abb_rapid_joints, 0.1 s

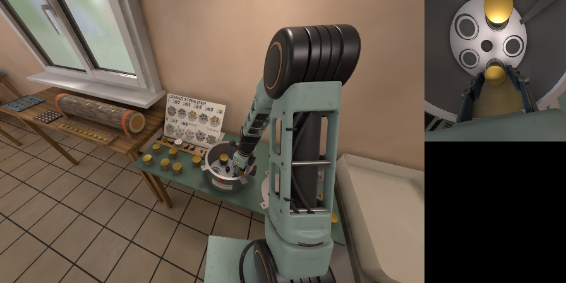R joints -11 30 -5 125 6 25 -56, 417 44 72, 0 0 -100, 84 -55 0, 64. Torso joints 366. Base. Camera 1 144 724, 70 7 -71, 11 -99 0
MoveAbsJ [-10.9,30.2,-5.1,124.9,6.5,25.0,-56.1], vmax, fine, tool0;
g_MoveTo 64.2;
Set_torso [365.9];
Set_base [0.0,0.0,0.0];

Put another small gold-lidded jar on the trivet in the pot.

MoveAbsJ [-11.5,26.7,-5.7,124.9,5.7,28.5,-55.2], vmax, fine, tool0;
Set_base [0.0,0.2,0.0];
